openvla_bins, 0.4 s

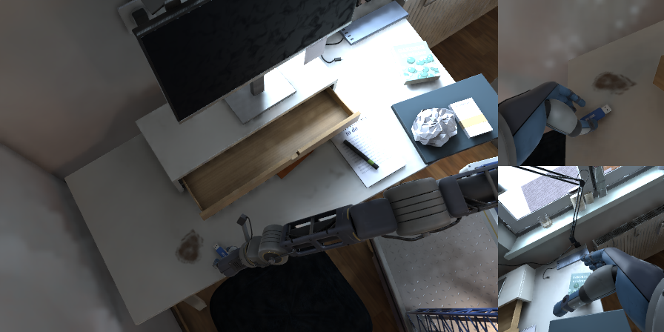R 690 -407 899, -87 27 41, 6 -77 63, 81, tips 13 -10 103, 18 89 104, 3 90 105, -11 90 102. L -73 252 994, -27 3 96, 71 -66 22, 18, tips 12 -17 104, 13 -61 105, 5 -37 62, -9 -34 55. Camera 1038, -6 -38 -93

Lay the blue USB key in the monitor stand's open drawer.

129 128 128 128 128 128 255 128 128 128 128 128 128 128 128 128 128 128 128 128 130 139 128 127 128 57 128 128 128 128 128 128 128 128 128 128 128 128
